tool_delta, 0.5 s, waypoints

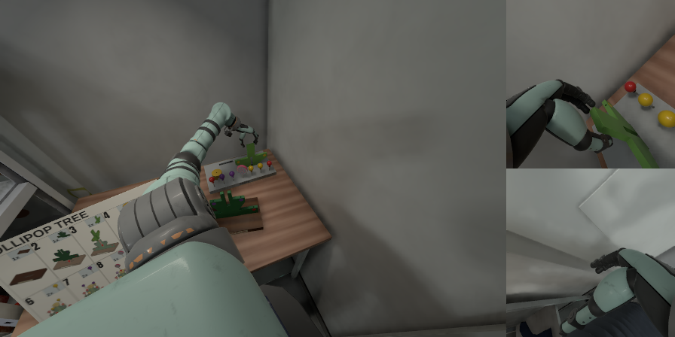R 248 591 -188, -12 27 95, 74 67 -10, 81, tips 13 -10 103, 18 89 104, 3 90 105. L -41 482 674, 5 100 1, -94 5 -34, 48, tips 13 -9 104, 18 -70 106, 3 -68 105. Base. Head 56 42. Camera 647, -3 69 72, 100 5 0

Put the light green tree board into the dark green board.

R500500500 L501499544500499500471t501485498i500513498m500509499 E500500
